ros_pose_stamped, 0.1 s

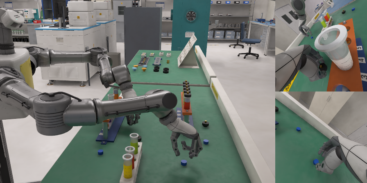R 730 -498 50, 0 0 -100, 94 -34 0, 31, tips 15 27 134, 25 74 135, 7 74 135, -11 43 72. L 590 -167 39, 1 0 -100, -34 94 0, 24, tips 15 -30 134, 26 -71 135, 7 -70 135, -11 -43 66. Base. Camera 397 -1249 567, 19 92 -33, 98 -21 0
right_pose: {position: {x: 0.7297, y: -0.4982, z: 0.0497}, orientation: {x: -0.817, y: -0.576, z: 0.000, w: 0.001}}
right_gripper: {position: 0.0311}
right_thumb: {thumb_x: 0.0147, thumb_y: 0.0271, thumb_z: 0.1337}
right_index: {index_x: 0.0255, index_y: 0.0744, index_z: 0.1352}
right_middle: {middle_x: 0.0068, middle_y: 0.0745, middle_z: 0.1349}
right_ring: {ring_x: -0.0107, ring_y: 0.0434, ring_z: 0.0716}
left_pose: {position: {x: 0.5901, y: -0.1667, z: 0.0389}, orientation: {x: -0.175, y: 0.985, z: -0.001, w: 0.003}}
left_gripper: {position: 0.0243}
left_thumb: {thumb_x: 0.0152, thumb_y: -0.0301, thumb_z: 0.1339}
left_index: {index_x: 0.0256, index_y: -0.0708, index_z: 0.1353}
left_middle: {middle_x: 0.0066, middle_y: -0.0703, middle_z: 0.1351}
left_ring: {ring_x: -0.0109, ring_y: -0.0431, ring_z: 0.0660}
base: {forward: 0.0000, left: 0.0000, turn_left: 0.000}

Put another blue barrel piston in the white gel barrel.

right_pose: {position: {x: 0.7299, y: -0.4990, z: 0.0440}, orientation: {x: -0.818, y: -0.576, z: 0.000, w: 0.001}}
right_gripper: {position: 0.0312}
right_thumb: {thumb_x: 0.0146, thumb_y: 0.0266, thumb_z: 0.1332}
right_index: {index_x: 0.0257, index_y: 0.0741, index_z: 0.1356}
right_ring: {ring_x: -0.0107, ring_y: 0.0441, ring_z: 0.0712}
left_pose: {position: {x: 0.5883, y: -0.1637, z: 0.0798}, orientation: {x: -0.188, y: 0.982, z: 0.000, w: 0.002}}
left_gripper: {position: 0.0096}
left_thumb: {thumb_x: 0.0172, thumb_y: -0.0509, thumb_z: 0.1278}
left_index: {index_x: 0.0239, index_y: -0.0600, index_z: 0.1323}
left_middle: {middle_x: 0.0064, middle_y: -0.0606, middle_z: 0.1318}
left_ring: {ring_x: -0.0109, ring_y: -0.0441, ring_z: 0.0630}
